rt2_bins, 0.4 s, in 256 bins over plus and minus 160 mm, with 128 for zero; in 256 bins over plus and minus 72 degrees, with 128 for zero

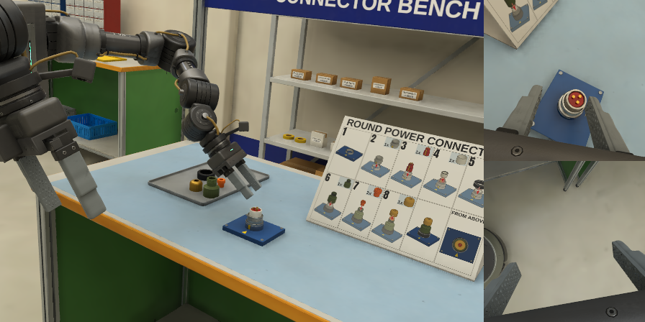R 385 -427 304, 42 2 -91, 66 -69 30, 110. L 621 174 101, 69 -25 -68, -34 -94 0, 53. Base. Camera 575 -962 551, 1 95 -32, 100 1 8

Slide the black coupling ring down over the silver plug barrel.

0 128 128 128 128 128 128 0 93 211 128 128 129 150 115 128 128 128
